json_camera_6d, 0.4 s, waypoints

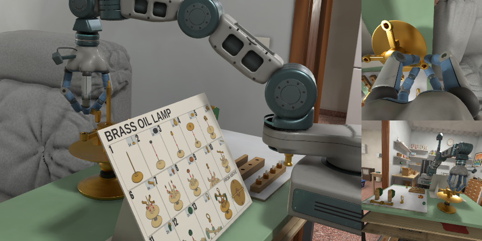R -245 -37 1201, -7 96 28, -17 -29 94, 21, tips 0 -19 157, 21 0 157, 0 21 157, -20 0 156. Base. Camera 498, 4 -96 -26
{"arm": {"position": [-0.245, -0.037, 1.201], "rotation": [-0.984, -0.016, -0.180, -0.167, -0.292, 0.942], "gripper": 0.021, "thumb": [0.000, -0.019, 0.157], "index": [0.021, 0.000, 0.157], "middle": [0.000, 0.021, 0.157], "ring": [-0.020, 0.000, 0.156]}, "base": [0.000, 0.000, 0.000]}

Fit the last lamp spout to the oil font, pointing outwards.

{"arm": {"position": [-0.246, -0.032, 1.202], "rotation": [-0.984, -0.016, -0.179, -0.167, -0.284, 0.944], "gripper": 0.006, "thumb": [0.000, -0.014, 0.154], "index": [0.010, -0.002, 0.152], "middle": [-0.001, 0.012, 0.152], "ring": [-0.010, -0.002, 0.151]}, "base": [0.000, 0.000, 0.000]}
